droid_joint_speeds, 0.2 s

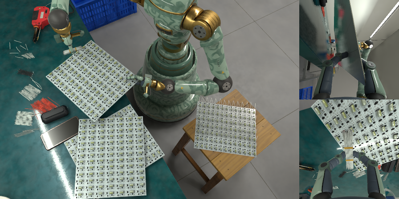R joints 140 49 -118 94 114 -90 -17, 449 -217 879, 0 1 -100, 55 83 0, 8, tips 0 -9 96, 0 9 96. L joints 23 42 -36 126 -13 8 -124, 398 20 816, 52 -80 30, -16 25 95, 0, tips 0 3 95, 0 -5 95. Torso joints 171. Camera 777 395 1738, -35 -24 -91, -58 81 0

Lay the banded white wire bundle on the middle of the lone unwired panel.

[0.07, 0.39, 0.06, 0.23, -0.15, -0.19, -0.78, 1.00, 0.000, 0.000, 0.000, 0.000, 0.000, 0.000, 0.14, -0.54, -0.62, 0.16, -0.38, -0.59, -0.20, 1.00, 0.000, 0.000, 0.000, 0.000, 0.000, 0.000, 0.000]
